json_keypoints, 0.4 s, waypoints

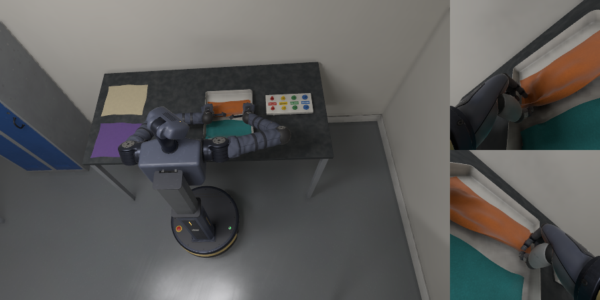R 532 -355 27, 24 0 -97, 97 -1 24, 0, tips 15 41 123, 17 55 123, 6 45 63, -11 43 56, -22 42 51. L 537 -123 31, 22 2 -98, -97 -10 -22, 11, tips 15 -28 124, 15 -65 126, 7 -44 74, -10 -40 66, -21 -39 60. Base. Camera -626 -380 1734, 46 9 -88, 1 -100 -9
{"right": {"points": [502.7, -354.3, 143.1, 522.4, -354.5, 24.3, 541.7, -354.7, 29.2], "thumb": [15.2, 40.9, 122.6], "index": [16.7, 54.5, 123.5], "middle": [6.4, 45.1, 62.7], "ring": [-10.5, 43.1, 56.1], "little": [-22.0, 41.8, 51.1]}, "left": {"points": [510.5, -125.1, 147.6, 521.5, -124.2, 27.1, 551.9, -120.9, 33.9], "thumb": [14.8, -28.3, 124.3], "index": [15.0, -65.3, 125.6], "middle": [6.5, -43.9, 73.8], "ring": [-9.9, -40.1, 66.1], "little": [-21.0, -38.7, 59.8]}, "base": [0.0, 0.0, 0.000]}

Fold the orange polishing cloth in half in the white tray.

{"right": {"points": [502.7, -354.2, 143.2, 522.3, -354.5, 24.4, 541.7, -354.7, 29.2], "thumb": [17.1, 56.9, 115.6], "index": [18.9, 39.3, 116.5], "middle": [6.4, 44.8, 63.2], "ring": [-10.8, 43.4, 56.0], "little": [-21.4, 41.5, 51.4]}, "left": {"points": [507.0, -121.5, 147.3, 520.1, -120.6, 27.0, 550.8, -118.7, 34.5], "thumb": [14.6, -28.4, 124.3], "index": [14.9, -65.0, 125.6], "middle": [6.4, -44.0, 74.0], "ring": [-10.0, -40.1, 66.2], "little": [-20.7, -38.7, 59.8]}}
